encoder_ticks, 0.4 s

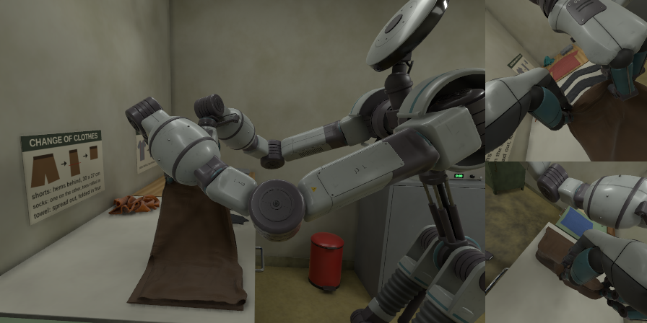R joints 85 28 -48 99 84 -94 -30, 681 -22 1088, 0 -12 -99, 0 99 -12, 0, tips 20 49 152, 31 67 155, 6 69 153. L joints 83 13 -33 73 80 -92 -49, 816 -25 1087, 1 -16 -99, 1 99 -16, 1, tips 21 -36 153, 29 -58 153, 7 -58 153. Torso joints 488. Base. Camera 531 865 1291, 5 -99 -16, -100 -5 2
3014,2370,1501,3173,3005,983,1712,0,20,49,152,31,67,155,6,69,153,2991,2200,1671,2874,2953,1004,1491,1,21,-36,153,29,-58,153,7,-58,153,488,0,0,2048

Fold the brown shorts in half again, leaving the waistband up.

3007,2390,1512,3174,3019,978,1696,0,26,83,136,29,42,143,7,62,149,2993,2183,1666,2866,2947,1015,1496,0,25,-74,139,28,-37,143,7,-48,148,488,0,0,2048
